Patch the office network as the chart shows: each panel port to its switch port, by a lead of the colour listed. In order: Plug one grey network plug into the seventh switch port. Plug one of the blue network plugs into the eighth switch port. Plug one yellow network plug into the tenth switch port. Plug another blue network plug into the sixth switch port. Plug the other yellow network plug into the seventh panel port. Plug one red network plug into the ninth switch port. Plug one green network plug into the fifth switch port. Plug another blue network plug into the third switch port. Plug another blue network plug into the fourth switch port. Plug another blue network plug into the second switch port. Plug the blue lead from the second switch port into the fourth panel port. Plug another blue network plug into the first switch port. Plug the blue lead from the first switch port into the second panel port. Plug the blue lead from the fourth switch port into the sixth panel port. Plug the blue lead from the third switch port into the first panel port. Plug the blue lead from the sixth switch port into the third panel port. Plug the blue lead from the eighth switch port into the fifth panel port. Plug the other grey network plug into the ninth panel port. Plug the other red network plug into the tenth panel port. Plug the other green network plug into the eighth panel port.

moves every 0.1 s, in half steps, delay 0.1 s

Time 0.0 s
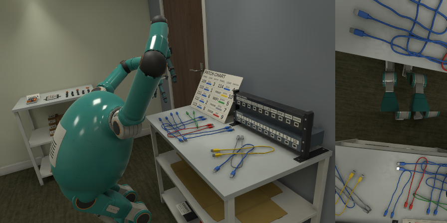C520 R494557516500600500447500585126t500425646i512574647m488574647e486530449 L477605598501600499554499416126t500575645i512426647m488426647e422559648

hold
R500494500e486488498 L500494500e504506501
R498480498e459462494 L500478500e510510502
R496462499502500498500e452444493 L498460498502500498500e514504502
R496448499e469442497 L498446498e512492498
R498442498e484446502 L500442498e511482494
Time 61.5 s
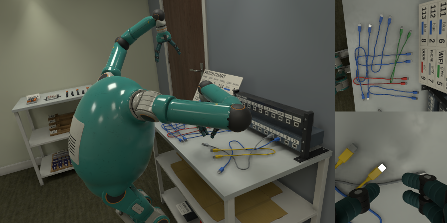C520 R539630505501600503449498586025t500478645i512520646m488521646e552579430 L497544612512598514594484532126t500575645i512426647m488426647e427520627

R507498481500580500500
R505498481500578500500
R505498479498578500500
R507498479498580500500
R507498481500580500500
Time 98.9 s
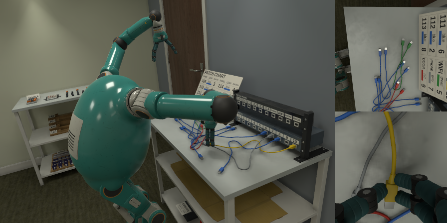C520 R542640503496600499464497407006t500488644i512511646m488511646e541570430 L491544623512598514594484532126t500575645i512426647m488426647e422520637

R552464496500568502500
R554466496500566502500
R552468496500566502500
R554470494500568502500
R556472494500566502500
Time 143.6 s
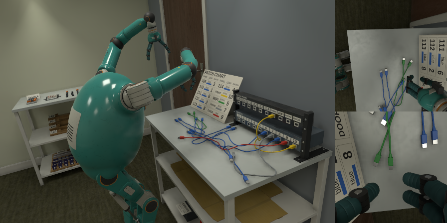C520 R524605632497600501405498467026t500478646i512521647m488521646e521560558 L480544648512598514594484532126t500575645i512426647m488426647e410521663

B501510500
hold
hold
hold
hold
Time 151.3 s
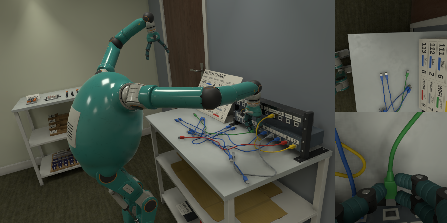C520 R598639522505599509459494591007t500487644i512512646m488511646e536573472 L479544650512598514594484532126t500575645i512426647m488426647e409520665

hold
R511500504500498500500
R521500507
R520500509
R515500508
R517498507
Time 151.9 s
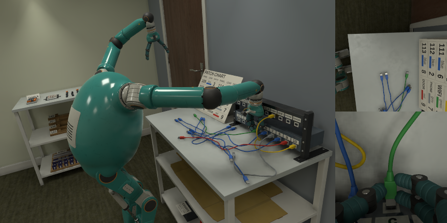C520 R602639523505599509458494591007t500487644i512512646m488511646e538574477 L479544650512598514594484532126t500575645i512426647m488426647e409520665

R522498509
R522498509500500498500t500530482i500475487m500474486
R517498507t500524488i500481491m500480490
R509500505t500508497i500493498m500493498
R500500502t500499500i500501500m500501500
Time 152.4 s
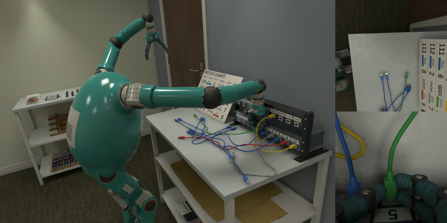C520 R604639524505600508458495591008t500487644i512512646m488511646e538575479 L478544650512598514594484531126t500575645i512426647m488426647e409520665

R498500500t500499500i500501500
R498500500
R494498499
R491500497
hold
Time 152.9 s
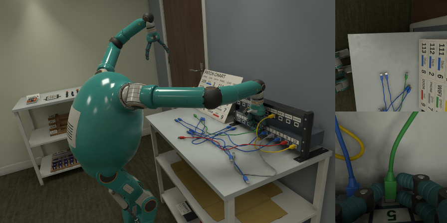C520 R603639524506599508458495591012t500484645i512514647m488513647e538575477 L479544650512598514594484532126t500575645i512426647m488426647e409520665

R498500498t500501499
Rt500501499
Rt500499501i500495500
Rt500498501
Ri500498500
Rt500509497i500494497m500492497
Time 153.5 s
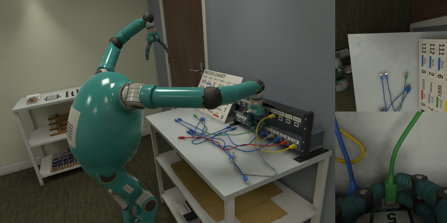C520 R602639524506599508459495591012t500483645i512511647m488513647e538575477 L479544650512598514594484532126t500575645i512426647m488426647e409520665

Rt500516493i500489494m500487495
Rt500516492i500488494m500487494
R507500503t500518491i500486493m500485493
R517500507t500521489i500484492m500482492
R524498509t500522488i500482491m500481491
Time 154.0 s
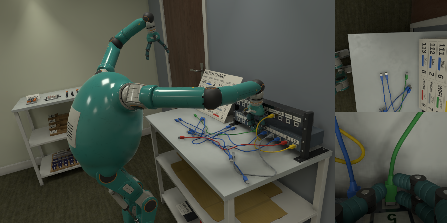C520 R603639524505600508459495591007t500487644i512510646m488511646e538575479 L478544650512598514594484531126t500575645i512426647m488426647e409520665

R521498507t500525486i500480490m500478490
R511500504t500528484i500478489m500476488
R500500498t500529483i500477488m500475487
R493500497
hold
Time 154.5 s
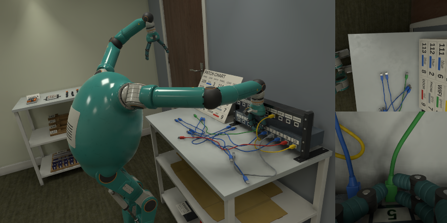C520 R604639524506599509458495591006t500488644i512510645m488511646e538575478 L479544650512598514594484532126t500575645i512426647m488426647e409520665

Rt500524487i500481491m500479490
Rt500523487
Rt500526485i500479489m500477488
Rt500523487i500482491m500480490
Rt500512494i500492496m500490495
Rt500498500i500505500m500503499
Rt500493501i500509501m500507500
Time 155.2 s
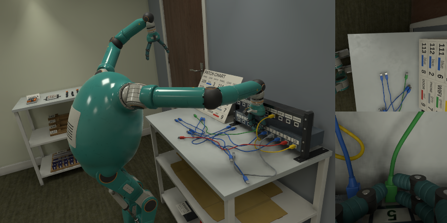C520 R603639524506599509459495591008t500486644i512511645m488513646e538575478 L479544650512598514594484532126t500575645i512426647m488426647e409520665

Rt500492502i500510502m500508501
Rt500493502i500507501
Rt500498501i500502501m500502501
hold
hold
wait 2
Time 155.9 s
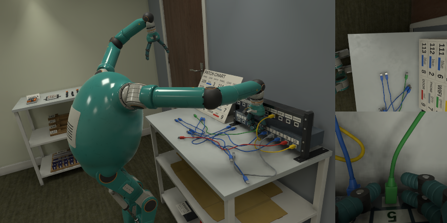C520 R603639524506599508459495591023t500480646i512519647m488519647e538575478 L479544650512598514594484532126t500575645i512426647m488426647e409520665

R489476496500498500500t500498500i500502500m500502500
R476452491500496500500
R460438488500492500500e484460458
R448434492498486502500e480454459
R451420507498484502500
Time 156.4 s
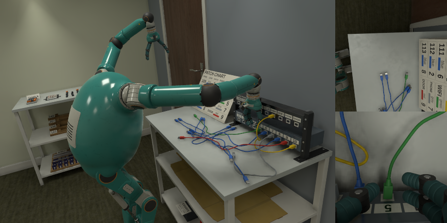C520 R595627522505600508453495588026t500478646i512521647m488521647e535567470 L479544650512598514594484532126t500575645i512426647m488426647e409521665

R460410530498482502500
R461410552498480502500
R458422569498480502500
R448448585498480502500
R440472596498480500500
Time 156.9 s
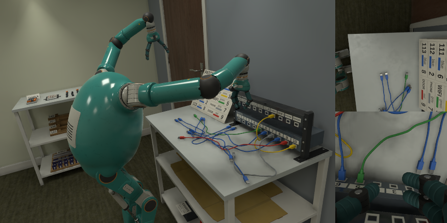C520 R583606537503600508438496578026t500478646i512521647m488521647e536562475 L479544650512598514594484532126t500575645i512426647m488426647e409521665

R435490603498480500500e519500556
R435498603498480500500
R435500603498480500500
R435500603498480502500
R437500603498480502500
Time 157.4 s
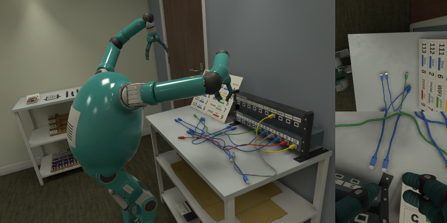C520 R565605566501600506424497565026t500478646i512521647m488521647e541563493 L479544650512598514594484532126t500575645i512426647m488426647e409520665

R437502603500480500500
R435506603500480500500e501500589
R436514599498480500500
R444540587498480500500
R454568574500480500500
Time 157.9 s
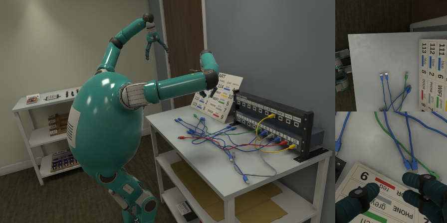C520 R549609593500600504413498550026t500478646i512521647m488521647e541565517 L479544650512598514594484532126t500575645i512426647m488426647e409521665

R468588553500480500500
R477596538500482500500
R482598529500484500500
R485590524500484500500e491540522
R490556514
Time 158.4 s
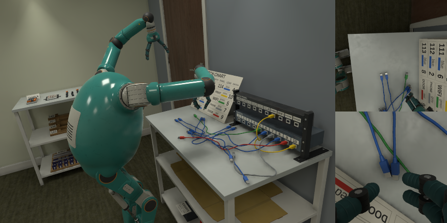C520 R542634603499600503406498535026t500478646i512521647m488521647e539578527 L479544650512598514594484532126t500575645i512426647m488426647e409521665

R497516505
hold
hold
R492514485
R482528472500502500500
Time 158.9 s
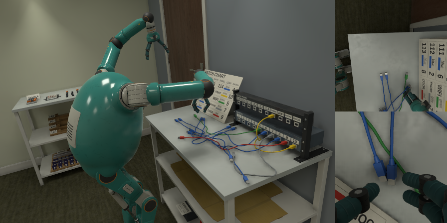C520 R541637603499600503406498534026t500478646i512521647m488521647e539580526 L479544650512598514594484532126t500575645i512426647m488426647e409521665

R479532469
R482528472500502500500
R487528478
R492530485500502500500
R497528492
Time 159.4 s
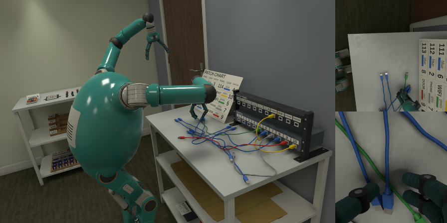C520 R537645597499600504406498535026t500478646i512521647m488521647e540584520 L479544650512598514594484532126t500575645i512426647m488426647e409521665

R500524498t500497500i500503500m500503500
R506514499
R512504496
R515500494t500496500i500504500m500503500
R515500494m500503500
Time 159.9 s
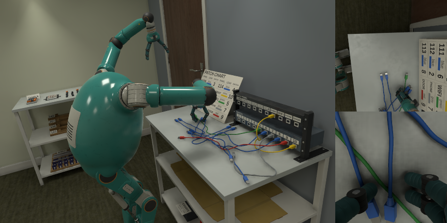C520 R538649595499600503407498535033t500474646i512524647m488524647e540586519 L479544650512598514594484532126t500575645i512426647m488426647e409521665

R516500496t500495500i500505500m500505500
R516500496t500497500i500503500m500503500
R513500494t500495500i500505500m500505500
R511496494
R506482499i500503499
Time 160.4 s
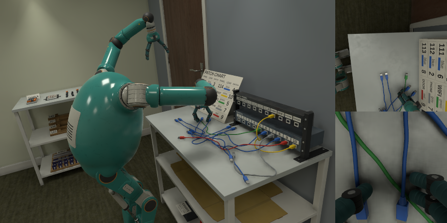C520 R542649594499600503407498536044t500469646i512530647m488530647e540585518 L479544650512598514594484532126t500575645i512426647m488426647e409521665

R501466508t500505499i500494499m500494499
R499458522t500508500i500494500
R500460538t500505500i500495500
R499466547t500505500i500495500m500495500
R501470544t500502500i500498500m500499500
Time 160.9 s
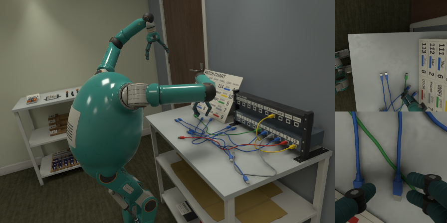C520 R542639601499600503407498536034t500474645i512525647m488524646e539581525 L479544650512598514594484532126t500575645i512426647m488426647e409521665

R500480528t500509498i500493499m500494499
R500492510500500500500t500503500i500497500m500498500
Rt500509497i500493498m500493498
Rt500498501i500500501m500500501
Ri500501501m500501501
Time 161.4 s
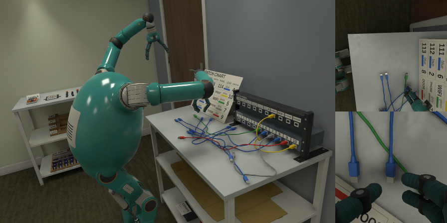C520 R542636605499600503407498536019t500482644i512519646m488519645e538580528 L479544650512598514594484531126t500575645i512426647m488426647e409521665

hold
R502502500i500501500
hold
hold
hold
R503510493506502515500t500505500i500495500m500495500
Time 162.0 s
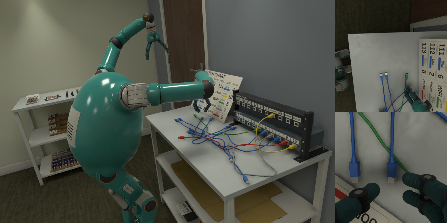C520 R543636605499600503407498536026t500478645i512521647m488521647e538580528 L479544650512598514594484532126t500575645i512426647m488426647e409521665

R506520489512506528500
R506526489512506525500t500505500i500494500m500495500e506518473
R503526493508502513500t500504499i500497499m500497499e504512483
R500522498503500506500t500512496i500491497m500491497e499514494
R498522500t500501500i500499500m500499500
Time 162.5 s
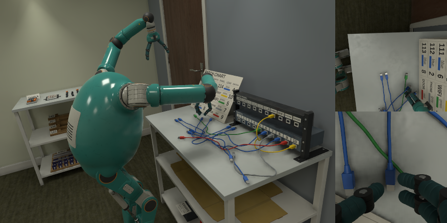C520 R543642603483598511409480538013t500485645i512515646m488515646e539585523 L479544650512598514594484532126t500575645i512426647m488426647e409521665

R498516502t500496501i500502501m500503501
R498512502t500492502i500506501m500506501
R498512502t500493501i500506501m500505501
R498518500m500504500
R500518500i500503500
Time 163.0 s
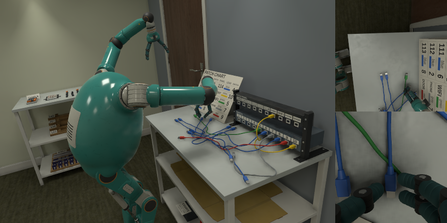C520 R543646603483598511410480538019t500481645i512517647m488517647e539587524 L479544650512598514594484532126t500575645i512426647m488426647e409521665

R500516500t500501500i500499500m500499500
R500510500t500506498i500495498m500495499
R498506500t500503500i500496500m500497500
Rt500504500i500495500m500496500
R498502500t500502501m500496500
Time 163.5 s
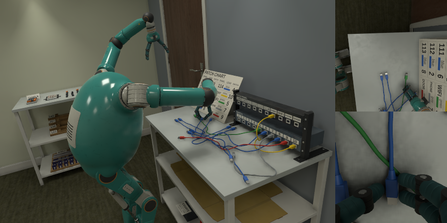C520 R543649603483598511410480538014t500484644i512515646m488516646e538588524 L479544650512598514594484532126t500575645i512426647m488426647e409521665

Rt500503501i500500501m500496500
Rt500501500i500498499m500499500
Rt500514494i500487495m500489496
Rt500525486i500477489m500479490
Rt500531480i500472486m500474486
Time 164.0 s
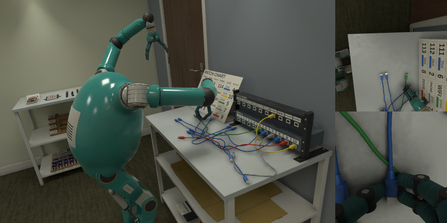C520 R543649603483598511409480538009t500487645i512513647m488513646e538588524 L479544650512598514594484532126t500575645i512426647m488426647e409521665

Rm500474487
Rt500529482
hold
hold
hold
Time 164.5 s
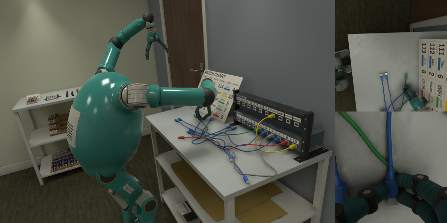C520 R543649603483598511410480538007t500489643i512513646m488513646e538588524 L479544650512598514594484532126t500575645i512426647m488426647e409521665

R494476501500496498500
R486456500499488496500
R466460503497472492500
R448482504496456486500
R438496505496448484500
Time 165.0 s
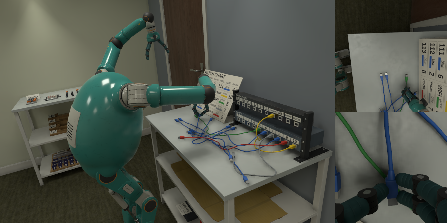C520 R537642604486599507404484524007t500489643i512513646m488513646e539585525 L479544650512598514594484532126t500575645i512426647m488426647e409521665

R436502506496448484500
R442510507498454486500
R454520503500462490500e496500515
R474530502501478494500
R492530501500492498500
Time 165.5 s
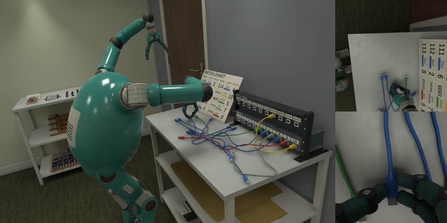C520 R523645605497600502402497482007t500489643i512513646m488513646e537584530 L479544650512598514594484532126t500575645i512426647m488426647e409521665

R498520500
hold
hold
hold
Rt500515492i500486494m500486494
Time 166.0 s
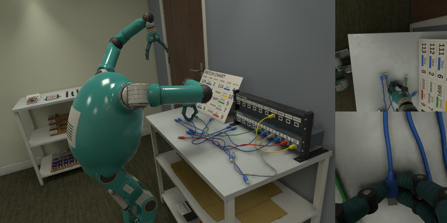C520 R522649605497600502402498481007t500489643i512513646m488513646e537586531 L479544650512598514594484532126t500575645i512426647m488426647e409521665

Rt500499500i500499500m500499500
Rt500499500i500501500m500501500
Rt500498500i500503500m500503500
Rt500498500i500504500m500504500
Rt500494500i500506499m500506499
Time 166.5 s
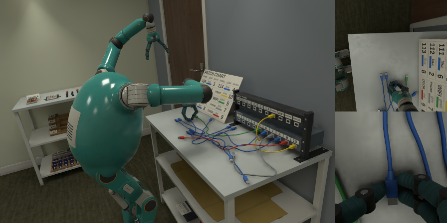C520 R523649605497600502402498481014t500485644i512516647m488516647e537586531 L479544650512598514594484532126t500575645i512426647m488426647e409521665

Rt500493501i500505500m500505500
Rt500495501
hold
hold
R500488502
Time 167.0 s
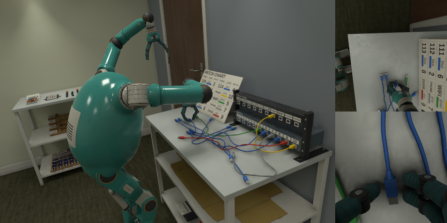C520 R523649605497600502402498481025t500479645i512521647m488521647e537586531 L479544650512598514594484532126t500575645i512426647m488426647e409521665

R499468504
R499448506
R499438506t500499501
R499450504
R500474502
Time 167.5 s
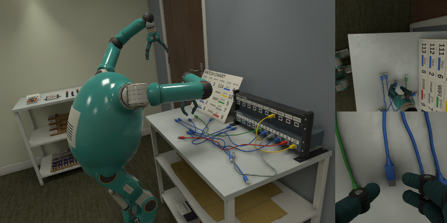C520 R522637607497600502402498481026t500478645i512521647m488521647e537581532 L479544650512598514594484532126t500575645i512426647m488426647e409521665

R500496500500500500500
hold
hold
R508476499500506500500
R517450495500512500500
R521434495500516498500
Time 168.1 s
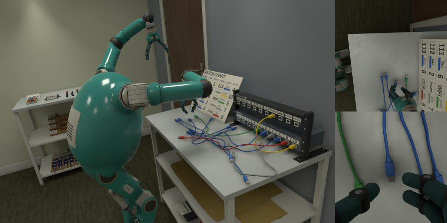C520 R523632606497600502401498484026t500478646i512521647m488521647e538577531 L479544650512598514594484532126t500575645i512426647m488426647e409521665

R523430494500518500500
R529420494500520500500
R537414492500522500500e502448490
R559422487500526500500
R582442482500530500500
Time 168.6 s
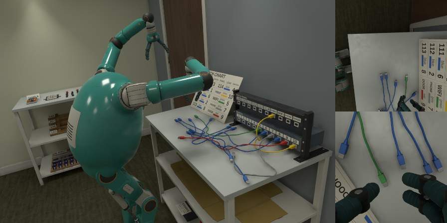C520 R532611604498600503400498503026t500478646i512521647m488521647e539565529 L479544650512598514594484532126t500575645i512426647m488426647e409521665

R588502481500532500500
R580556482500534500500
R561592487500532500500
R541602492500528498500
R529604494500524498500
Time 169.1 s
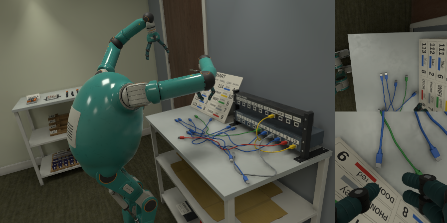C520 R552621600498600503405497532026t500478646i512521647m488521647e540573525 L479544650512598514594484532126t500575645i512426647m488426647e409521665

R526592496500522500500e497540494
R516556498e498520498
R504518499
hold
hold
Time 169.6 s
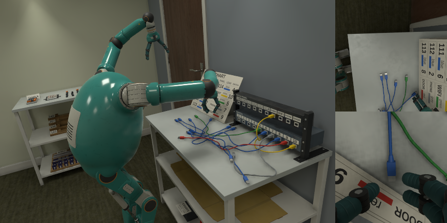C520 R556637599499600503410498544026t500478646i512521647m488521647e540578524 L479544650512598514594484532126t500575645i512426647m488426647e409520665

hold
hold
R500500500500502500500
R500498500
hold
hold
